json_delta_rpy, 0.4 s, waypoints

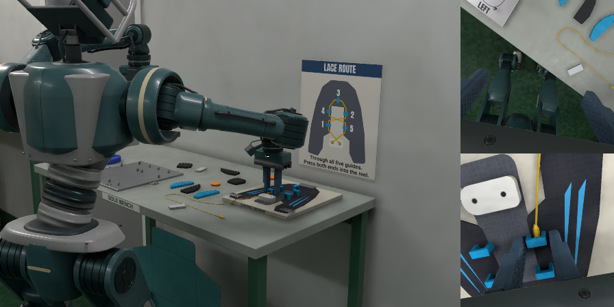R 479 -372 33, -1 0 -100, 39 92 -1, 29. L 353 5 288, 0 0 -100, 0 -100 0, 110. Base. Camera -1119 -822 544, 91 34 -23, 35 -94 0

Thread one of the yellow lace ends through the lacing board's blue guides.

{"right": {"position": {"x": 10.0, "y": -3.7, "z": -1.0}, "rotation": {"roll": 0.0, "pitch": 0.1, "yaw": 0.1}}, "left": {"position": {"x": -0.1, "y": 0.0, "z": 0.0}}, "base": {"forward": -0.1, "left": 0.2, "turn_left": 0.0}}
